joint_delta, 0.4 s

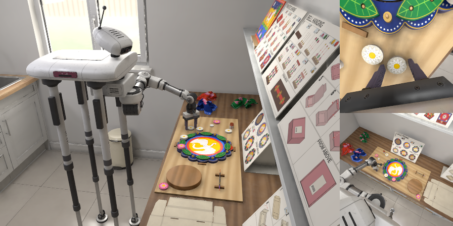R joints -99 99 105 114 -92 -73 39, 559 312 28, 0 0 -100, -79 -61 0, 62. Torso joints 647. Base. Camera 774 -1497 1005, -18 89 -43, 98 19 -2

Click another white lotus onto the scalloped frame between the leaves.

R501498502500502501499460 B500500500
